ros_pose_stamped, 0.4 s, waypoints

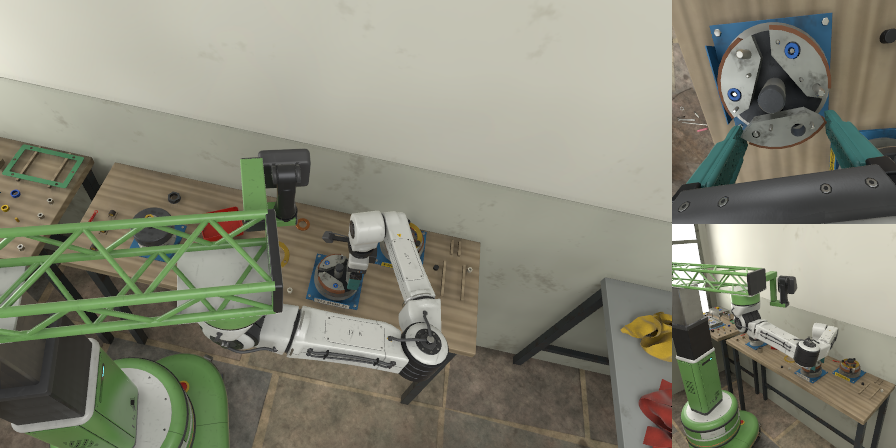R 642 225 80, 0 0 -100, 25 97 0, 89. Base. Camera 374 -378 1313, 16 52 -84, 98 -15 10
pose: {position: {x: 0.6421, y: 0.2251, z: 0.0803}, orientation: {x: 0.127, y: 0.992, z: -0.001, w: 0.000}}
gripper: {position: 0.0894}
base: {forward: 0.0000, left: 0.0000, turn_left: 0.000}

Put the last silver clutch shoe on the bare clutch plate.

pose: {position: {x: 0.6424, y: 0.2253, z: 0.0699}, orientation: {x: 0.127, y: 0.992, z: -0.001, w: 0.001}}
gripper: {position: 0.0814}
base: {forward: -0.0002, left: 0.0000, turn_left: 0.000}
